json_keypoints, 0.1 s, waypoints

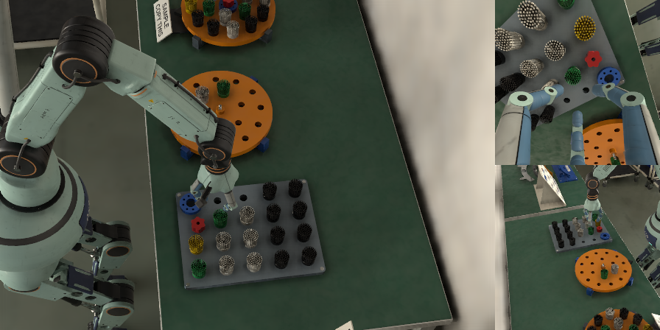R 395 -92 122, 1 1 -100, -47 88 1, 51, tips 0 -33 146, 29 17 146, -29 17 147. Base. Camera 310 -954 1649, 9 52 -85, 99 -13 3
{"arm": {"points": [394.3, -92.9, 241.7, 411.7, -122.8, 121.5, 378.6, -60.4, 121.9], "thumb": [0.0, -32.9, 146.5], "index": [29.2, 17.0, 146.3], "middle": [-28.8, 16.6, 146.8]}, "base": [0.0, 0.0, 0.000]}

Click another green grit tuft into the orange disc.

{"arm": {"points": [394.9, -108.2, 214.2, 412.4, -139.0, 94.3, 379.4, -76.7, 94.2], "thumb": [0.0, -33.6, 146.0], "index": [28.9, 16.9, 146.2], "middle": [-28.7, 16.5, 146.8]}, "base": [-0.3, 0.1, 0.000]}
